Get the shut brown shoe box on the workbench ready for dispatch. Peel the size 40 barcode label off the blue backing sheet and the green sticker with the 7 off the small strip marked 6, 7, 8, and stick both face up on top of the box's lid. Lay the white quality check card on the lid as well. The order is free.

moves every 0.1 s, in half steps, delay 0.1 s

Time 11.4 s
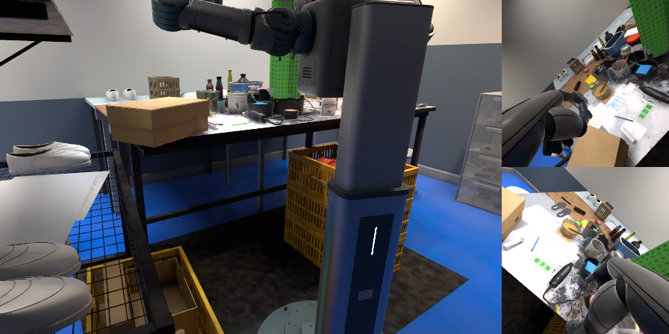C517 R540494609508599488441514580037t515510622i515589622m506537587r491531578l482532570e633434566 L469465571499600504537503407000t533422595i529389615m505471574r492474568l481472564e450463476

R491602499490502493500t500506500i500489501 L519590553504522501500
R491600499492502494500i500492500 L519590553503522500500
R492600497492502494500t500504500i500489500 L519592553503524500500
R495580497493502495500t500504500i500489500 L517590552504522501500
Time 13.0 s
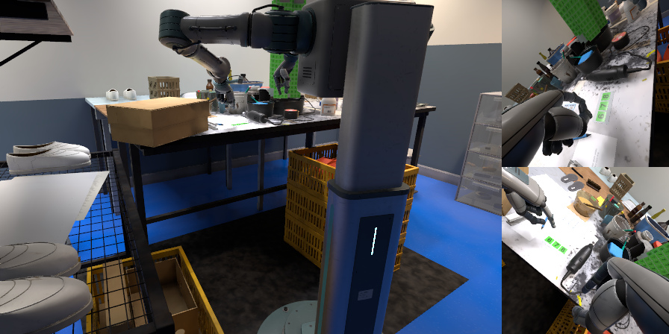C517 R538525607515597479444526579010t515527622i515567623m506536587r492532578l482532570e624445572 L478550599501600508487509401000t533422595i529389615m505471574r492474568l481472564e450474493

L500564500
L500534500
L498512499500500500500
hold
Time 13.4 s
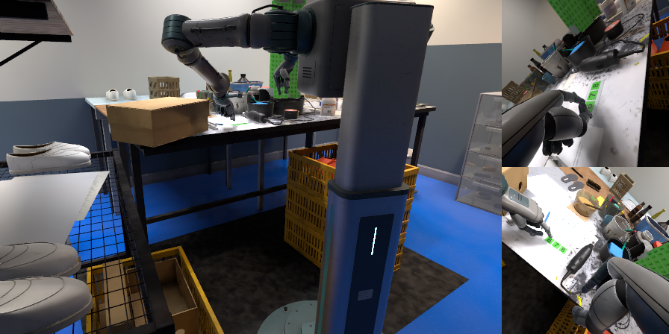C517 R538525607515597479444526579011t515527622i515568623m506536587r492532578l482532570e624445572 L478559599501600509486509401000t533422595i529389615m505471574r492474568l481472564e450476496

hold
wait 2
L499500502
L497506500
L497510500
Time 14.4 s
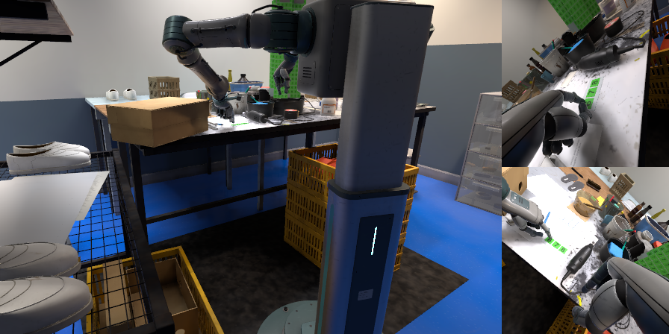C517 R538525607515597479444526579011t515527622i515568623m506536587r492532578l482532570e624445572 L477562600501600509486509401000t533422595i529389615m505471574r492474568l481472564e451477498

L498510499e500508497
L498510499e502510501
L500512500e502506504
L498514499
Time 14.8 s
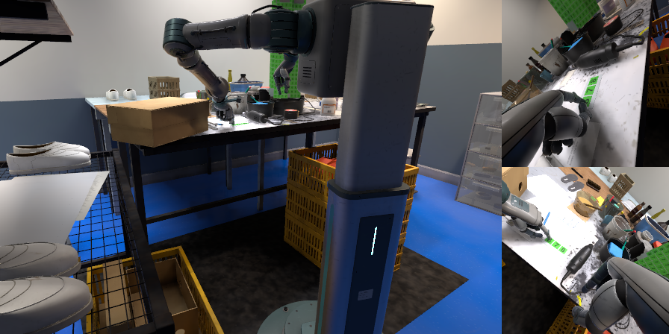C517 R538524607515597479444526579011t515527622i515568623m506536587r492532578l482532570e624445572 L477563600501600509486509401000t533422595i529389615m505471574r492474568l481472564e451478497

R500500500 L500498500i500501501
Li500502501
Li500503501
Li500501500
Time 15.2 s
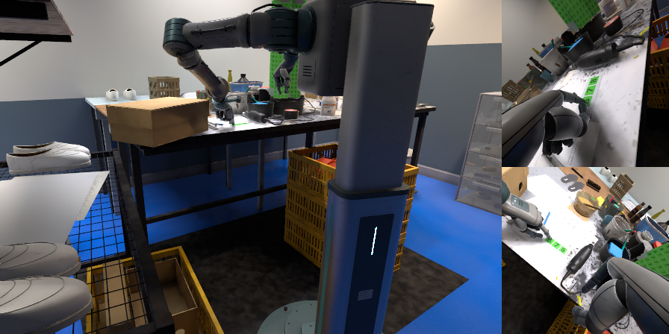C517 R538524608515597479444526579011t515527622i515568623m506536587r492532578l482532570e624445573 L477563600501600509486509401000t533422595i529389616m505471574r492474568l481472564e451478497

hold
hold
L502502497
L506502487
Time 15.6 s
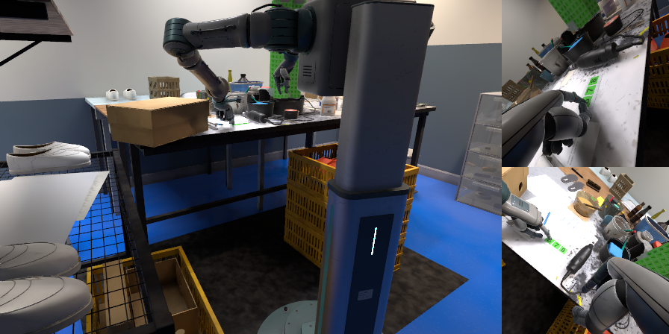C517 R538524607515597479444526579011t515527622i515568623m506536587r492532578l482532570e624445573 L477563600501600509486509401000t533422595i529389615m505471574r492474568l481472564e451478497

L513502478
L523502465i499502501
L528502456
L530502455i500503501
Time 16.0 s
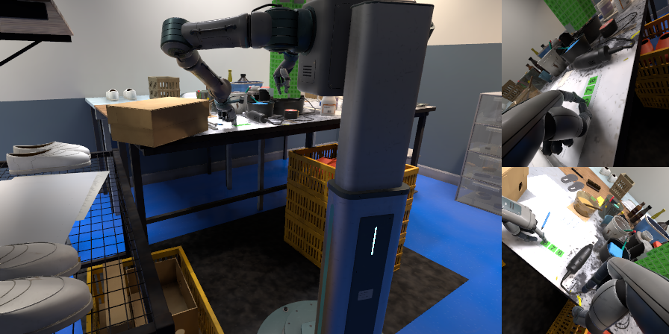C517 R538524607515597479444526579011t515527622i515568623m506536587r492532578l482532570e624445573 L481563594501600509486509401000t533422595i528388615m505471574r492474568l481472564e450478494

L531502456
L531504453i501503501
L528502456i501503502
L523502465i501504502
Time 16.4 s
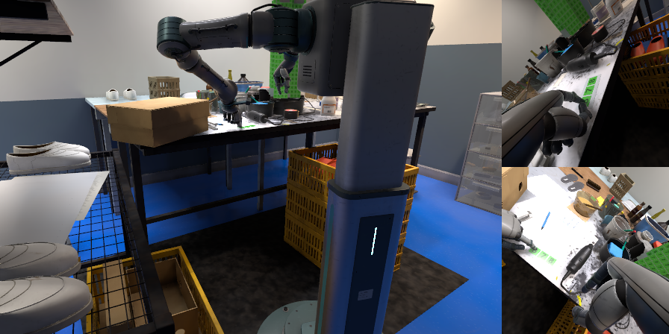C517 R538524607514597479444526579011t515527622i515568623m506536587r492532578l482532570e624445573 L488564583501600509486509401000t533422595i529389615m505471574r492474568l481472564e449479484

L516504477
L507504490i500502501
L502504497
Li500503501
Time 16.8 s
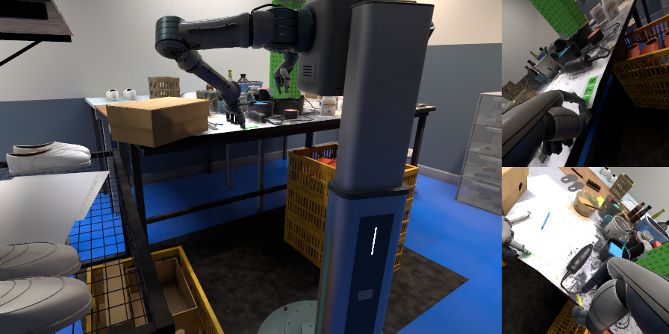C517 R538524607515597479444526579011t515527622i515568623m506536587r492532578l482532570e624445573 L490564579501600509486509401000t533422595i529389616m505471574r492474568l481472564e449479482

Li500503501
hold
hold
hold
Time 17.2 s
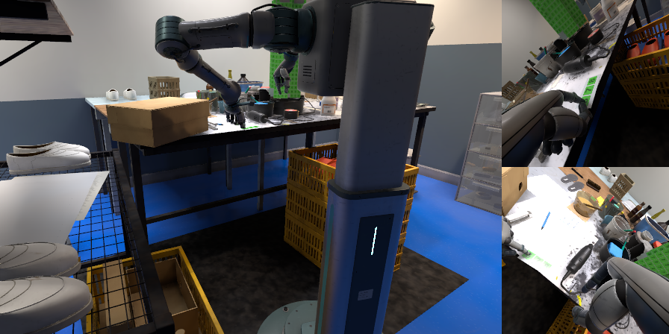C517 R538524607515597479444526579011t515527622i515568623m506536587r492532578l482532570e624445573 L490564579501600509486509401000t533422595i529389615m505471574r492474568l481472564e449479482

hold
L500506500
L502508497
L503510495
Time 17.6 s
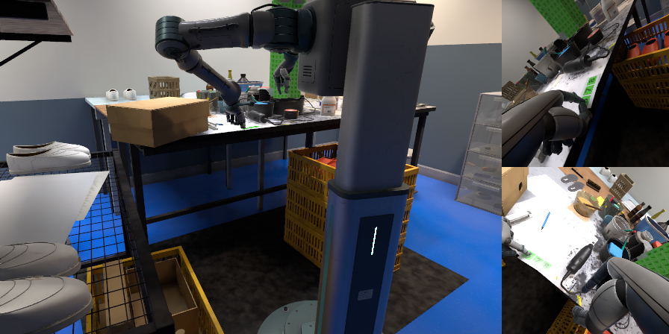C517 R538524607515597479444526579011t515527622i515568623m506536587r492532578l482532570e624445573 L490564579501600509486509401000t533422595i529389615m505471574r492474568l481472564e449479482

L503512495i500504502
Li501506502
L502512497
hold
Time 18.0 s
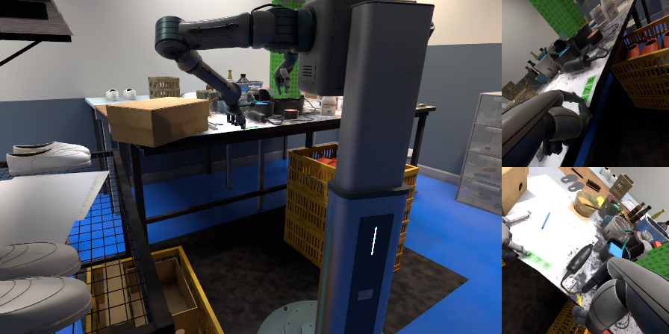C517 R538524607515597479444526579011t515527622i515568623m506536587r492532578l482532570e624445573 L491565578501599510486510401000t533422595i528386614m505471574r492474568l481472564e449479482

L501512498
hold
L500514500i502507503
hold
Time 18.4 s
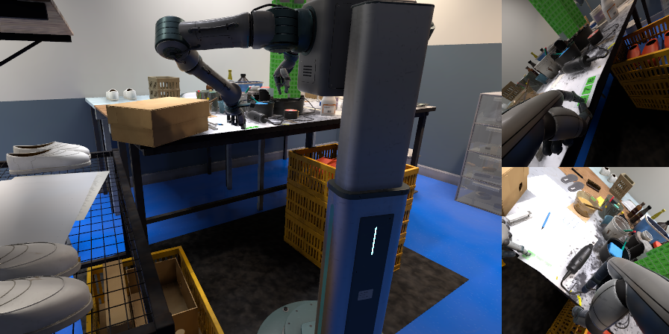C517 R538524607515597479444526579011t515527622i515568623m506536587r492532578l482532570e624445573 L491565579502599511486511402000t533422595i529386614m505471574r492474568l481472564e449479482

L501512498i502508504
hold
Li501510504
Li501512505
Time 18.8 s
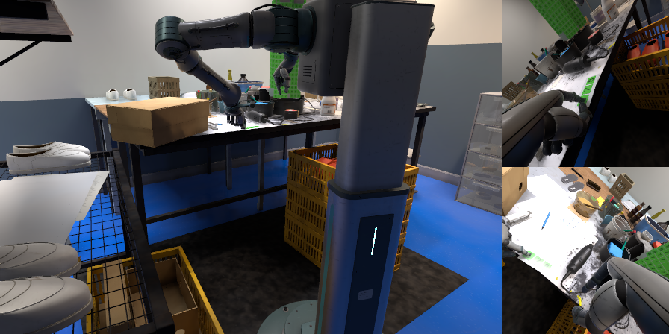C517 R538524607515597479444526579011t515527622i515568623m506536587r492532578l482532570e624445573 L491565578502599511487511402000t533422595i529386614m505471574r492474568l481472564e449479482

hold
L501516498i500513505
hold
R494504501
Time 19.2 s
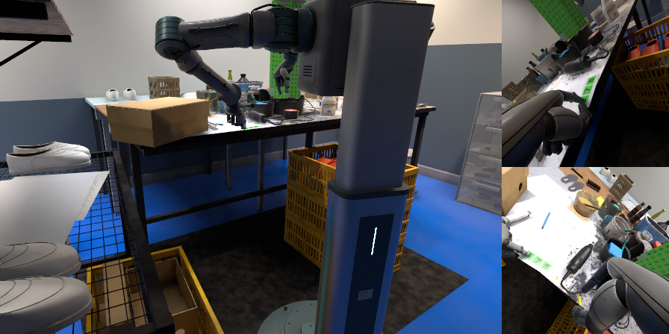C517 R538524607515597479444526579011t515527622i515568623m506536587r492532578l482532570e624445573 L491565579502599511487512402000t533422595i529388615m505471574r492474568l481472564e449479482

R477516498497498498500
R453532494492496494500 Li500513505
R429546489489496492500 L498516499
R413558485487494491500 Li500514505
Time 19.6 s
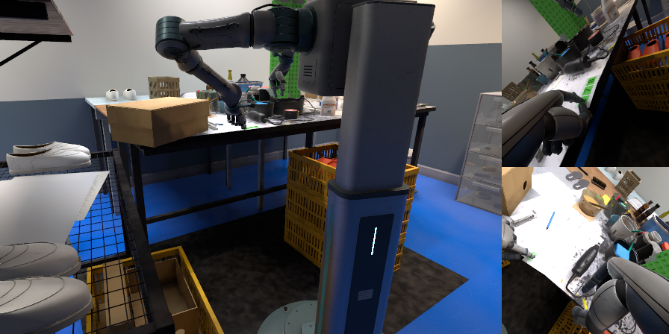C517 R529530605519595474444532576011t515527622i515568623m506536587r492532578l482532570e613449574 L491565579502599512487512402000t533422595i529388615m505471574r492474568l481472564e449479482

R408562484488494489500 Li500513504
R411562484488494489500 Li500514504
R416562484489494492500
R424564486489494492500 Li499513504
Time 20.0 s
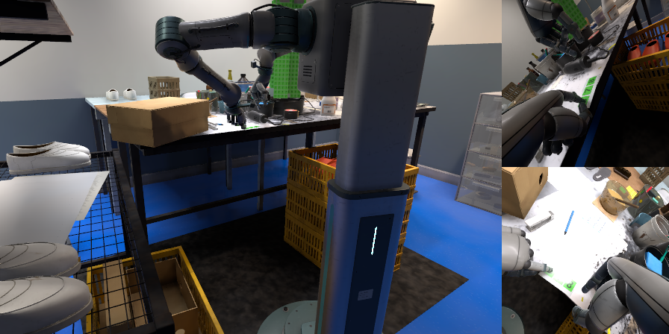C517 R510543601527590466443544570011t515527622i515568623m506536587r492532578l482532570e589464570 L491565579502599512486512402000t533422595i530389615m505471574r492474568l481472564e449479482

R453560491 Li499514505
R478552497
R495528504502500501500
R500510503 L501516496493500503500
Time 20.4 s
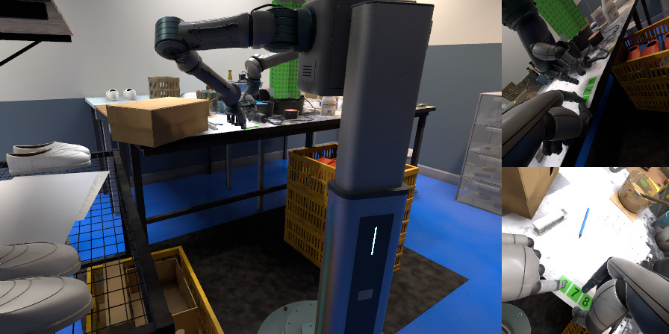C517 R504553599530588464443547567011t515527622i515568623m506536587r492532578l482532570e579475564 L491565579502599512486512402000t533422595i530390615m505471574r492474568l481472564e449479482

hold
L498516496i499514504
hold
hold
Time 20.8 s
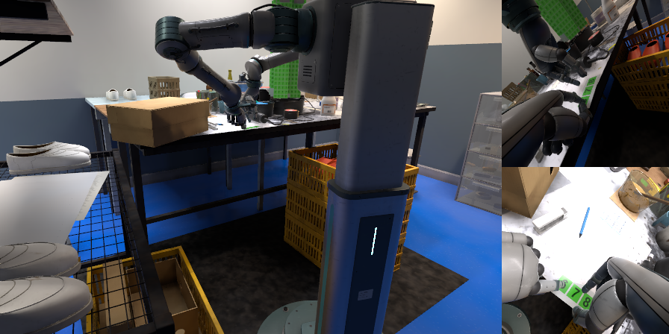C517 R504553599530588464443547568011t515527622i515568623m506536587r492532578l482532570e579475564 L491564579502599512487512402000t533422595i529390615m505471574r492474568l481472564e449479482

R499502504 Li498514505
Li498514505
R498502503
hold
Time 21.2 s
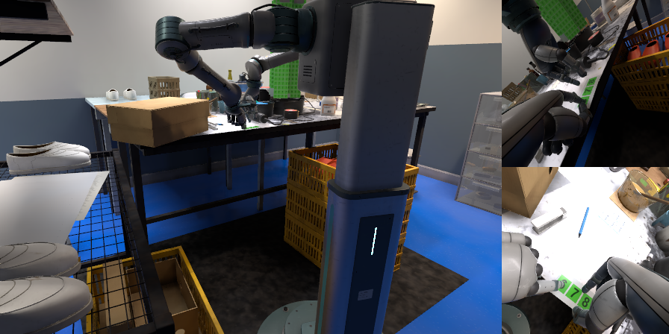C517 R504553600530589464443547568011t515527622i515568623m506536587r492532578l482532570e579475564 L491564579502599512486512402000t533422595i529390616m505471574r492474568l481472564e449479482

hold
hold
hold
Li499513504
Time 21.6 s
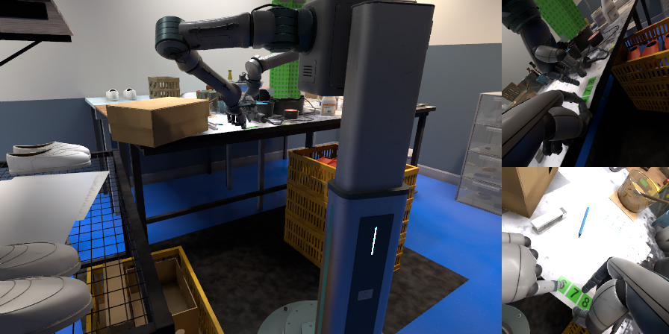C517 R504553600530589464443547568011t515527622i515568623m506536587r492532578l482532570e579475564 L491564579502599512486512402000t533422595i529390616m505471574r492474568l481472564e449479482

hold
hold
hold
hold
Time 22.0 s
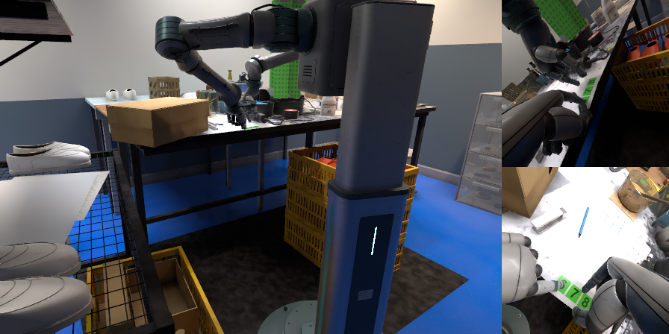C517 R504553600530589464443547568011t515527622i515568623m506536587r492532578l482532570e579475564 L491564579502599512486512402000t533422595i529391616m505471574r492474568l481472564e449479482

Li499512504
hold
hold
hold
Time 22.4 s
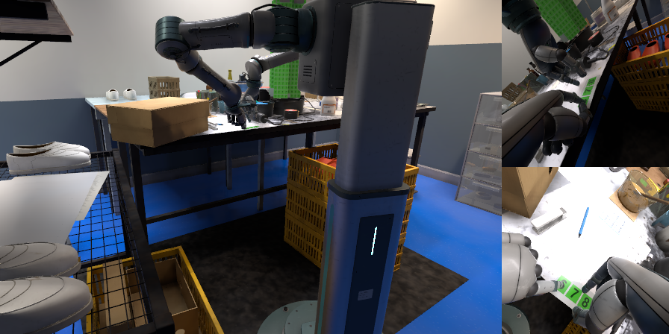C517 R504553600530589464443546568011t515527622i515568623m506536587r492532578l482532570e579475564 L491564579502599512486512402000t533422595i529391616m505471574r492474568l481472564e449479482

hold
Li499511504
hold
hold
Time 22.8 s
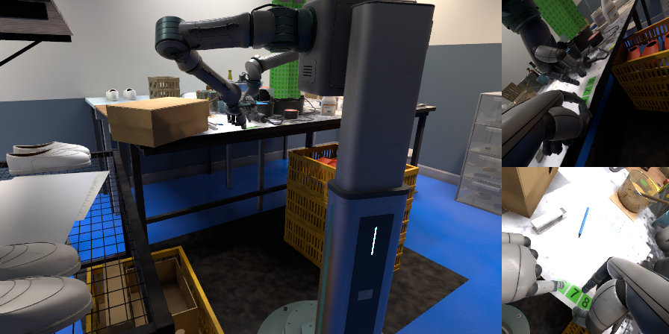C517 R504553600530589464443547568011t515527622i515568623m506536587r492532578l482532570e579475564 L491564579502599512486512402000t533422595i529390616m505471574r492474568l481472564e449479482

hold
hold
hold
hold
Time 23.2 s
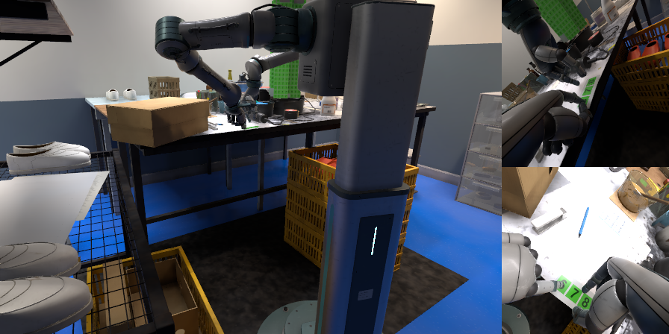C517 R504553600530589464443546568011t515527622i515568623m506536587r492532578l482532570e579475564 L491564579502599512486512402000t533422595i529390616m505471574r492474568l481472564e449479482

hold
hold
hold
Li499511503
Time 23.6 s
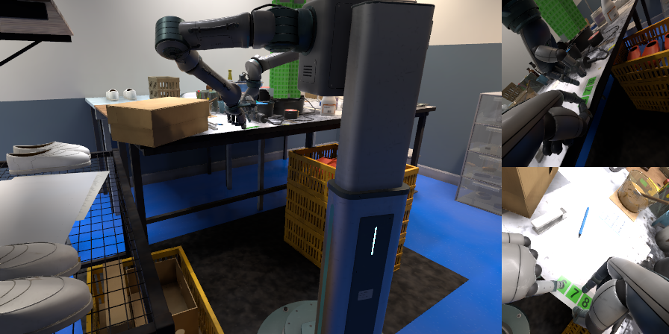C517 R504553600530589464443546568011t515527622i515568623m506536587r492532578l482532570e579475564 L491564579502599512486512402000t533422595i529390616m505471574r492474568l481472564e449479482

hold
hold
hold
Li499512504
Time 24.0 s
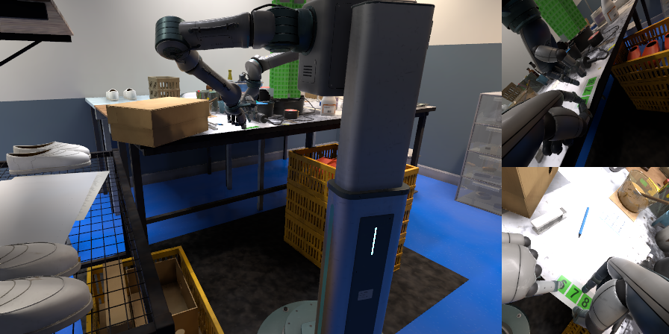C517 R504553600530589464443547568011t515527622i515568623m506536587r492532578l482532570e579475564 L491564579502599512486512402000t533422595i529390615m505471574r492474568l481472564e449479482

hold
R497506500
R497512500
R496514502
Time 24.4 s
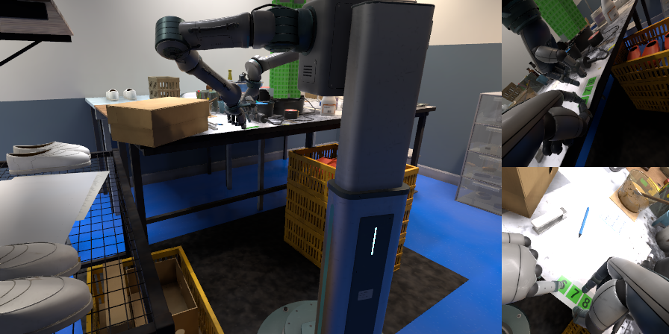C517 R504554600530588464443547568011t515527622i515568623m506536587r492532578l482532570e579476564 L491564579502599512486512402000t533422595i529391616m505471574r492474568l481472564e449479482

R496512502500502500500
R497512500
R497514500
R496514502 Li499511504
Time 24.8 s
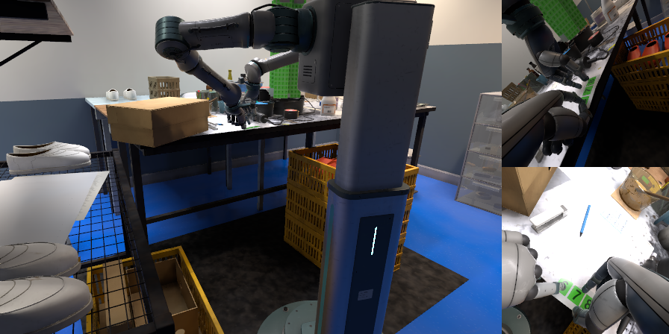C517 R503557600529588464444547568011t515527622i515568623m506536587r492532578l482532570e578478563 L491564579502599512486512402000t533422595i529391616m505471574r492474568l481472564e449479482

R496514502500502500500
R498512503
R498508503 Li499510504
R499502502 Li499509504
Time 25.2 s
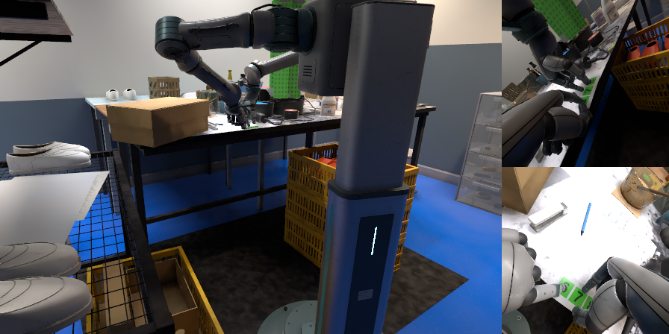C517 R503558600529589464444546569010t515527622i515567623m506536587r492532578l482532570e577480562 L491564579502599512486512402000t533422595i529391616m505471574r492474568l481472564e449479482

hold
hold
Li499511504
Li499512504
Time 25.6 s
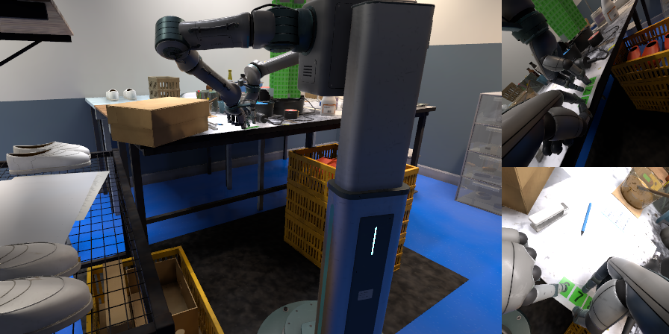C517 R503558599529589464444546569010t515527622i515568623m506536587r492532578l482532570e577479562 L491564578502599512486512402000t533422595i529390616m505471574r492474568l481472564e449479482

hold
hold
hold
Li499510503
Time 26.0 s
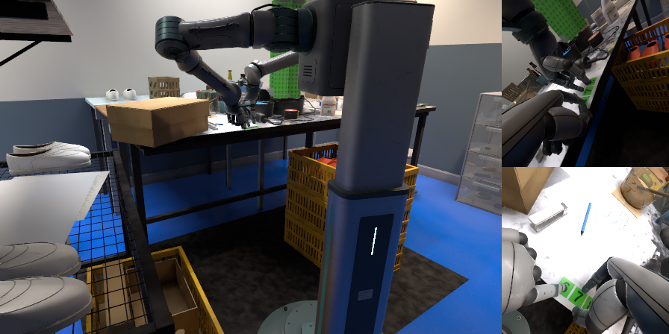C517 R503558600529589464444546569010t515527622i515568623m506536587r492532578l482532570e577479562 L491564579502599512486512402000t533422595i529391616m505471574r492474568l481472564e449479482

hold
hold
R500504500 Li500508503
R502506497
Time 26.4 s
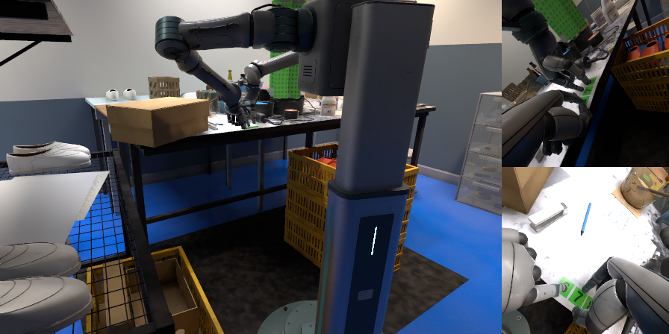C517 R503558600529589464444546569010t515527622i515568623m506536587r492532578l482532570e577479562 L491564579502599512486512402000t533422595i529390616m505471574r492474568l481472564e449479482

R503506495
R505506496 Li499509503
R505506496 Li499509503
R505506496i500501500
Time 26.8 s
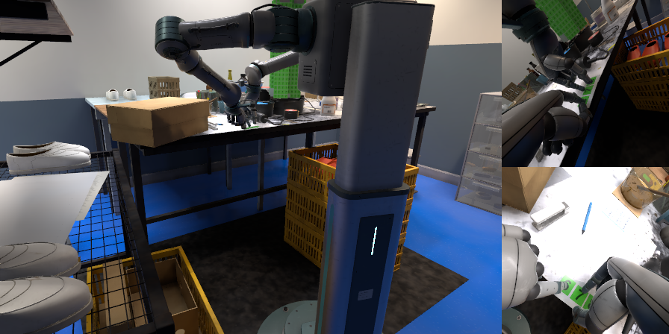C517 R504558599529589464444546569010t515527622i515567623m506536587r492532578l482532570e579478564 L491564578502599512486512402000t533422595i529390616m505471574r492474568l481472564e449479482

R505506493 Li499509503
R505506493
R505506493i500502500
R506506495
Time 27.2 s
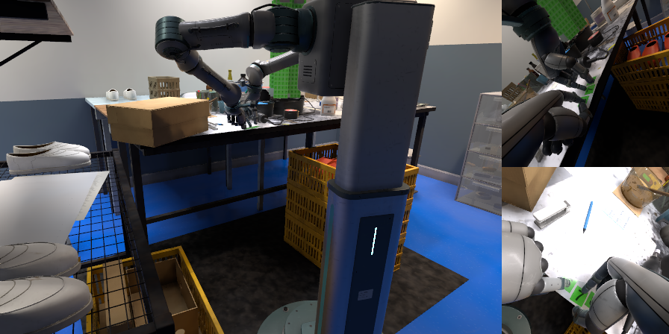C517 R505559597529589464444546569010t515527622i515567623m506536587r492532578l482532570e581476566 L491565579502599512486512402000t533422595i529390615m505471574r492474568l481472564e449479482

R506506495
R503506495
Ri499503501
hold
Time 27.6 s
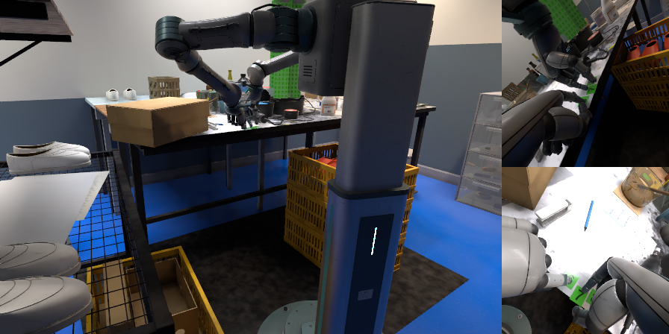C517 R505558596529589464444546569010t515527622i515567623m506536587r492532578l482532570e582475566 L491564578502599512486512402000t533422595i529390615m505471574r492474568l481472564e449479482

hold
Li499510504
hold
hold
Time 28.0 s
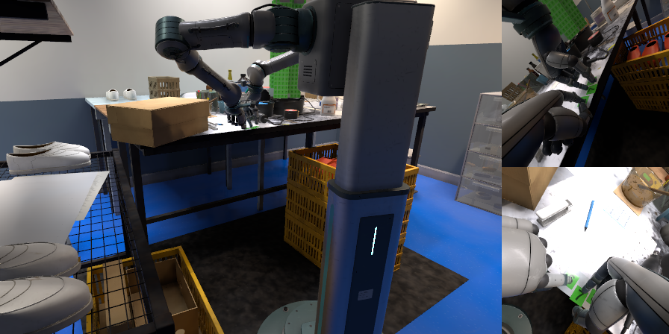C517 R505558596529589464444546569010t515527622i515567623m506536587r492532578l482532570e582475566 L491564578502599512486512402000t533422595i529389615m505471574r492474568l481472564e449479482

hold
hold
Ri500504500
R504506498
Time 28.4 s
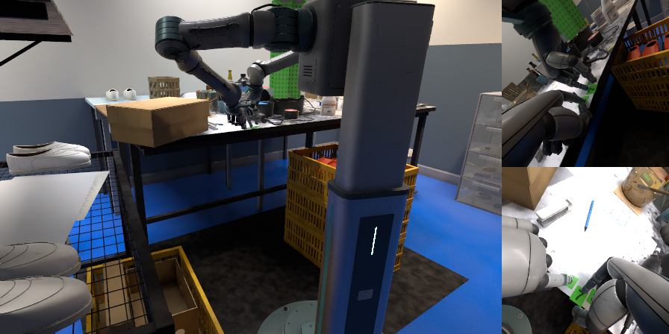C517 R505558596529589464444546569010t515527622i515567623m506536587r492532578l482532570e582475566 L491564578502599512486512402000t533422595i529390616m505471574r492474568l481472564e449479482

R505506496
R503506495
R503506495
R505506496
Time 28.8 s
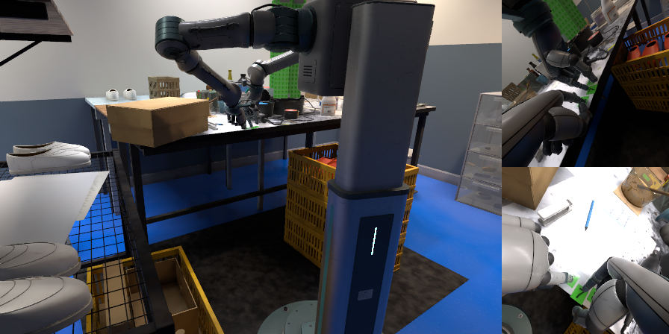C517 R506558595529589464444546569012t515527622i515570623m506536587r492532578l482532570e583474567 L491564578502599512486512402000t533422595i529390616m505471574r492474568l481472564e449479482

R504506498i499500500
hold
R501506498i500499500 Li498510504
hold
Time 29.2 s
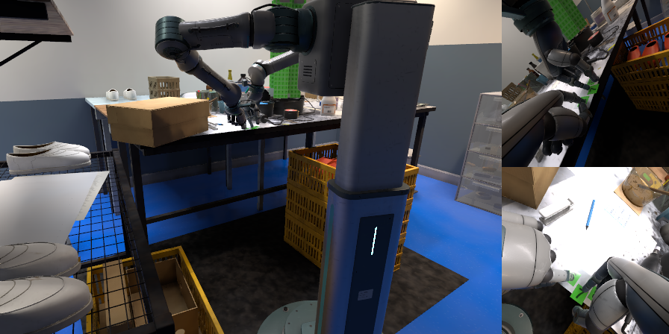C517 R507558595529589464444546569011t515527622i515570623m506536587r492532578l482532570e584474568 L491564578502599512486512402000t533422595i529390616m505471574r492474568l481472564e449479482

Ri500499500
hold
R499504502 Li499509503
hold
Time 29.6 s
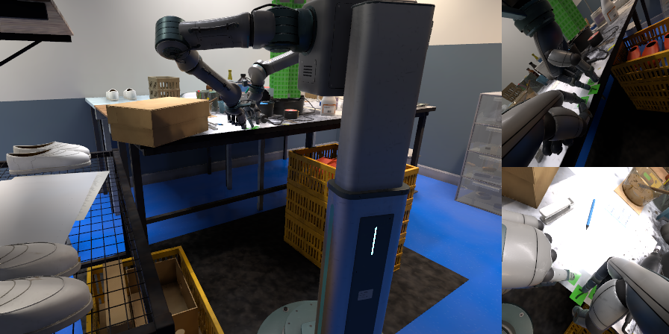C517 R507558595529589464444546569011t515527622i515568623m506536587r492532578l482532570e584474568 L491564578502599512486512402000t533422595i528390616m505471574r492474568l481472564e449479482

hold
Li499510503
hold
hold
